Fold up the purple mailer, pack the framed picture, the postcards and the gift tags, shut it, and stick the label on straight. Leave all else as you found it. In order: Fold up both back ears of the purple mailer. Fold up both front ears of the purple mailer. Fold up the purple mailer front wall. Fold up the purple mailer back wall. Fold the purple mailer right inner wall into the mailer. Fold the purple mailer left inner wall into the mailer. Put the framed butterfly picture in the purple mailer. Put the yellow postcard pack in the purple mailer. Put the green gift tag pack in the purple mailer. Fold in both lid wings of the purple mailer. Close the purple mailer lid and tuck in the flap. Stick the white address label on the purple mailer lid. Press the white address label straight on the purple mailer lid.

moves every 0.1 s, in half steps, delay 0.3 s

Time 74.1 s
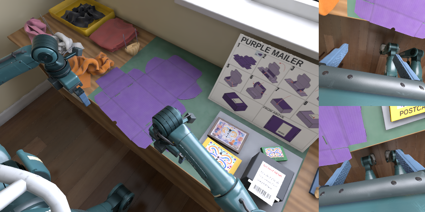C558 R500663304499600499574500432110e544624246 L420644351499600500574501432110e352609327

hold
R500494500 L500494500
R500482500e500482500 L500482500e500482500
R500464500e500464500 L500464500e500464500
R500450500e500452500 L500450500e500454500
R500448500e500452502 L500448500e502454502
R500458500e500460500 L500458500e500460500
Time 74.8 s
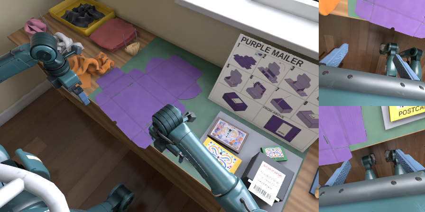C558 R500658304499600499574500432110e544620246 L420640351499600500574501432110e352605327

R500462500e500462500 L500462500e500460500
R500464500e500462500 L500464500e500460500
R500472500e500466498 L500472500e498464498
L500486500
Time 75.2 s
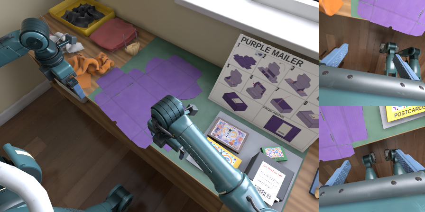C558 R500649304499600499574500432110e544610246 L420630351499600500574501432110e352596327

R500498500
hold
hold
hold
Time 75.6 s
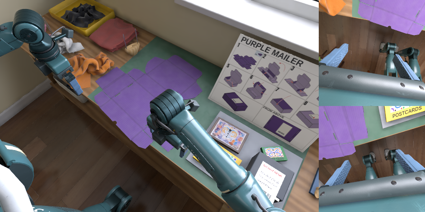C558 R500645304499600499574500432110e544606246 L420627351499600500574501432110e352591327

hold
B502504501
B505510502
B509516503
B513522504
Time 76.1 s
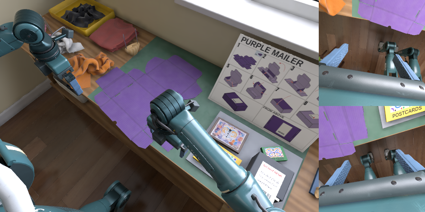C558 R500645304499600499574500432110e544606246 L420626351499600500574501432110e352591327

B515527505
B517531506
B519534506
B520536506
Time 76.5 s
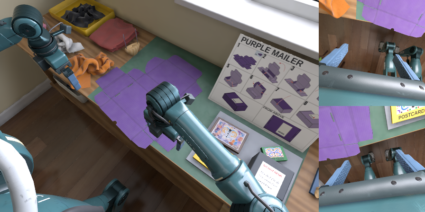C558 R497645313499600500574500433110e540606257 L416626359499600500574501433110e347591336

B520536506
B519535507
B518533506
B517531506
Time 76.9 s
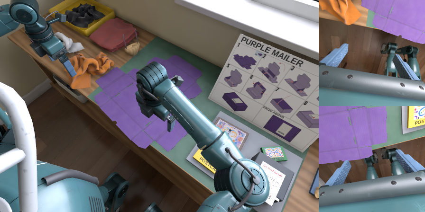C558 R490645330499600499576500435110e534606275 L408626375499600500576501434110e340591350

B515527505
B512521504
B509515503
B505509502
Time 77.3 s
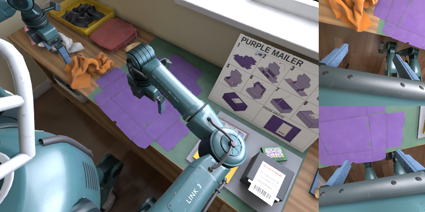C558 R482645346499600499577500436110e528606291 L400626389499600500577500436110e333591363

hold
hold
hold
hold
